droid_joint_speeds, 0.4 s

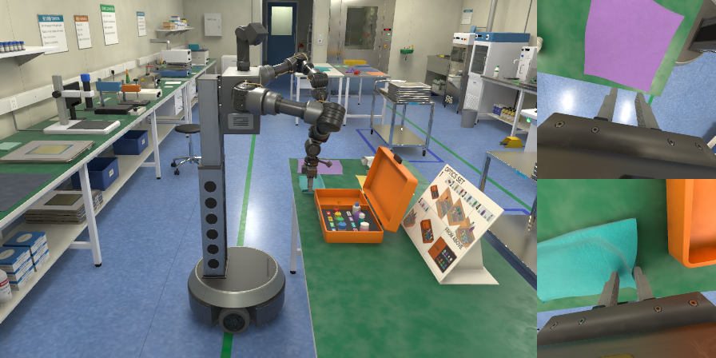R joints 85 25 -123 120 -57 -21 0, 377 -174 26, -1 7 -100, -1 -100 -7, 27. L joints 108 40 -117 119 -70 5 -103, 459 278 192, 0 0 -100, -100 1 0, 32. Torso joints 785. Base. Camera 158 -2020 784, 1 93 -36, 100 0 1

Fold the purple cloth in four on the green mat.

[0.01, -0.02, 0.00, 0.02, -0.02, -0.02, 0.04, 0.73, 0.00, 0.00, 0.00, 0.00, 0.00, 0.00, 0.00, 0.71, 0.000, 0.000, 0.000, 0.000]
